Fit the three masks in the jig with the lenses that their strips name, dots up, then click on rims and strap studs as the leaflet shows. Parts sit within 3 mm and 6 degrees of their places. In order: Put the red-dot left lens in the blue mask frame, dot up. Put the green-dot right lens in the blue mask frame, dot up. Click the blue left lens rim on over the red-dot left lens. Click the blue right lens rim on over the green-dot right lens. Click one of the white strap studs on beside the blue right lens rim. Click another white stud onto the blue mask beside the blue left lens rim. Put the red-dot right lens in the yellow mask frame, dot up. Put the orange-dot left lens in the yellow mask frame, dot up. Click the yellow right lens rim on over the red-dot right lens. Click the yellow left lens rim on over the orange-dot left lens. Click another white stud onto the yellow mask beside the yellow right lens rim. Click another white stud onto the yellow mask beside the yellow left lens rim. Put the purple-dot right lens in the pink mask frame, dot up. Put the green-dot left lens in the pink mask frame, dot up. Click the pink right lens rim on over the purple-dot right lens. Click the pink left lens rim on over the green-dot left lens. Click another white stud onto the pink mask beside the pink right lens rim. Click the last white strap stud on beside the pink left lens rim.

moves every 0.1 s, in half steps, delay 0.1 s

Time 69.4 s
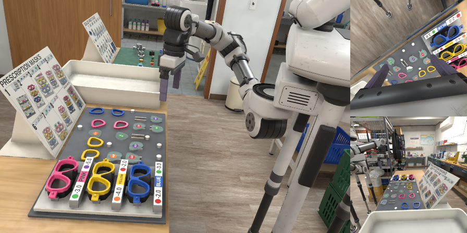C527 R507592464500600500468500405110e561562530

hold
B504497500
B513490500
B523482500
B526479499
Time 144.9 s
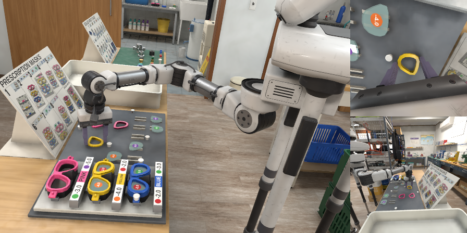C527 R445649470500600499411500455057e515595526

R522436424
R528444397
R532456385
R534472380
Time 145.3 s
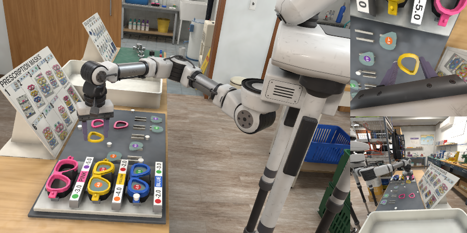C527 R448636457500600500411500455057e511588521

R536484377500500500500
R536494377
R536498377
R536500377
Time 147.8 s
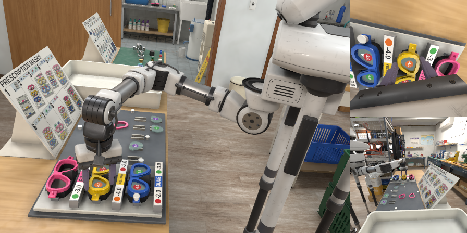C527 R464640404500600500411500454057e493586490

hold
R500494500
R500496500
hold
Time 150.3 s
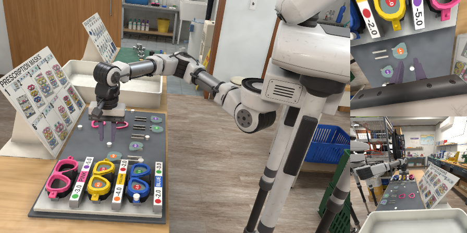C527 R458637459500600500400500492026e516585526

R494548561
R498534530
R500520511
R500508500
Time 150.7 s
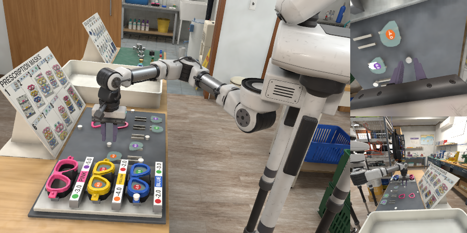C527 R457646470500600499400500495026e522591532

hold
hold
R500510500
R500518500
R500520500
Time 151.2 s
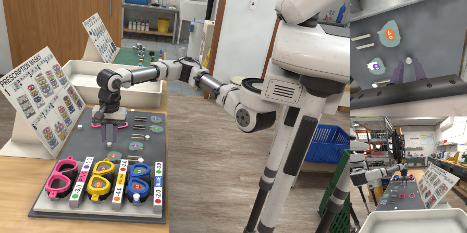C527 R457647470500600499400500495026e522592533

R500512500502500499482
R499506498
hold
hold
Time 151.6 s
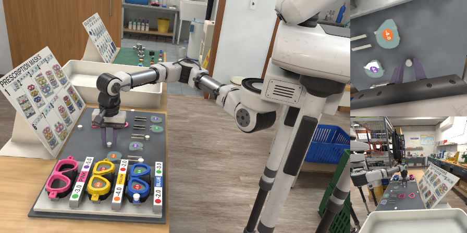C527 R457650470501600500400501495026e522593532

hold
hold
R500496500
R502472493
R504448480
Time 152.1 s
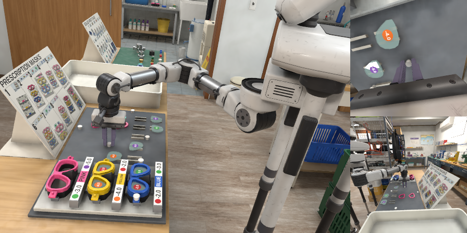C527 R457649470501600500400501495017e522592532

R509434440
R512436401
R515446374500498500500
R518460371
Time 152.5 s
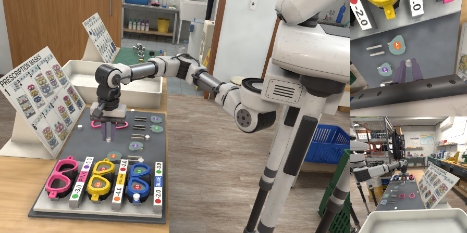C527 R459638459500600500400500495017e517587527

R516486388498500501500
R511506416
R505516454
R502514482
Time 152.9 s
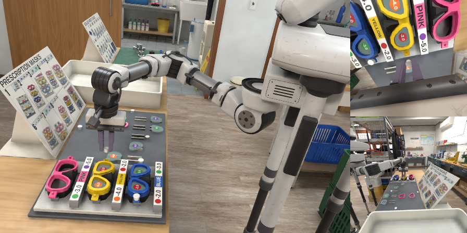C527 R462634436500600500400500495017e507583514

hold
hold
hold
R502506499
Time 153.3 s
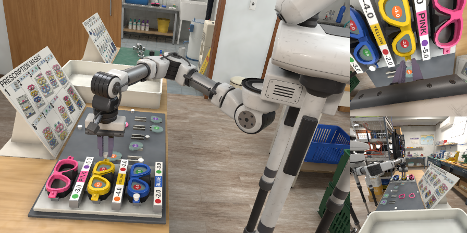C527 R462636434500600500400500495017e506583513

R503512497
R503516497
R501518497
R499520498
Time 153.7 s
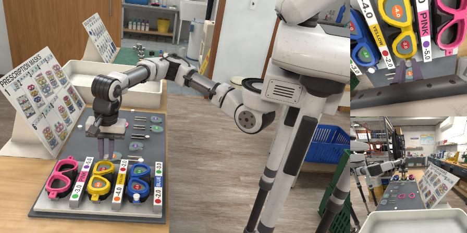C527 R463638434500600500400500495017e505584513

R499522496
R499520496
hold
R499508498
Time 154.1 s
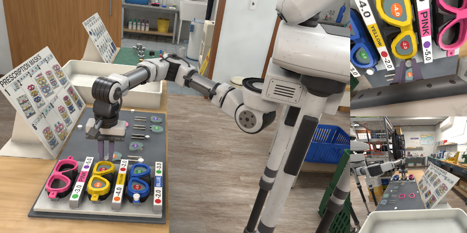C527 R463639434500600500400500495017e505585513

R500498500
R500494500
hold
R500494500
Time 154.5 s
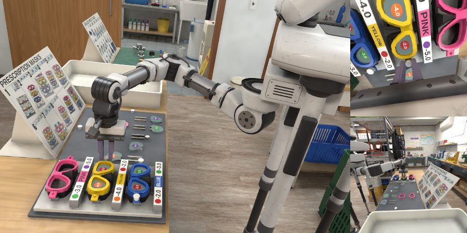C527 R463639434500600500400500495017e505585513

hold
hold
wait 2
R499504498
R499508498500500500510
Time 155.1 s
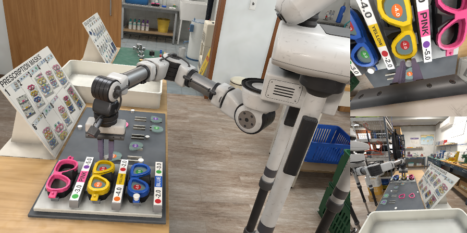C527 R463638434500600500400500495017e505585513

R500506500500500500506
hold
hold
R500498500
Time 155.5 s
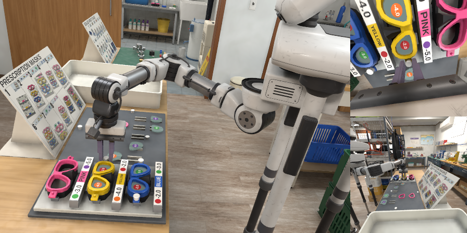C527 R463639434500600500400500495023e505585513

R501482502
R506466511
R525464546
R542476585500500500503e562496574
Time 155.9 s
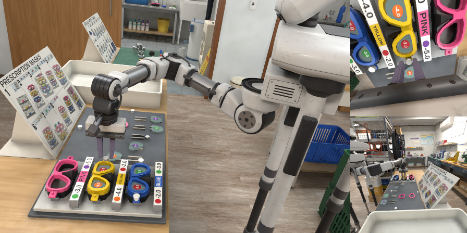C527 R463636434500600500400500495023e506583513

R557494614e584512594
R561510621
R564524622
R564530624
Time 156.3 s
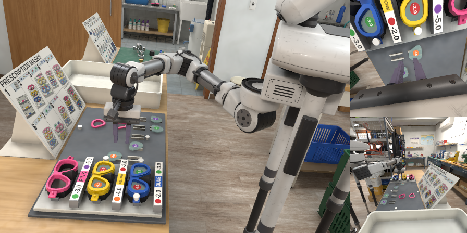C527 R473634454500600500400500495026e521584530

R564532624499502498500
R560534619
R551538597
R536538568502500499500
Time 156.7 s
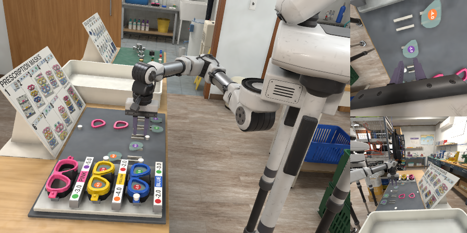C527 R486640479500600499400500496026e546590546

R519530536
R507518513
hold
hold
